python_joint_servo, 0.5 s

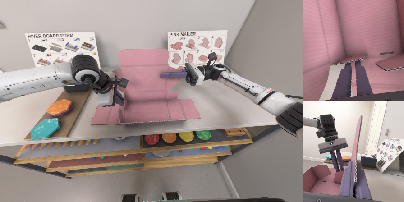R joints 68 40 -71 65 -16 69 -94, 562 -73 173, -2 100 0, 100 2 1, 2. L joints 89 43 -88 112 -110 77 -20, 516 133 48, 40 -12 -91, -92 0 -40, 10. Torso joints 312. Base. Camera 150 -4 422, 70 -3 -72, -4 -100 0
right.servo_j([1.195, 0.703, -1.236, 1.134, -0.271, 1.204, -1.633])
right.gripper.move(0.002)
left.servo_j([1.558, 0.751, -1.535, 1.963, -1.911, 1.343, -0.350])
left.gripper.move(0.010)
torso.move(0.312)
base.move(0.000, 0.000, 0.000)

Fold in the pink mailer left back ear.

right.servo_j([1.185, 0.705, -1.239, 1.139, -0.271, 1.188, -1.629])
right.gripper.move(0.000)
left.servo_j([1.579, 0.514, -1.545, 1.789, -1.943, 1.409, -0.284])
